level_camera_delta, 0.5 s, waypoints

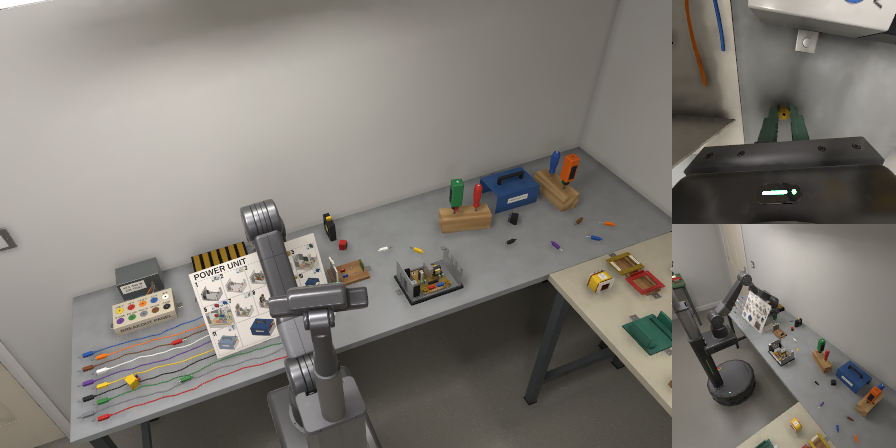R -307 1450 1342, 0 100 0, -54 0 84, 16. Base. Camera 1470, -5 67 74, 100 8 0

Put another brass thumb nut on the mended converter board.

R511425504500492500484 B500500500
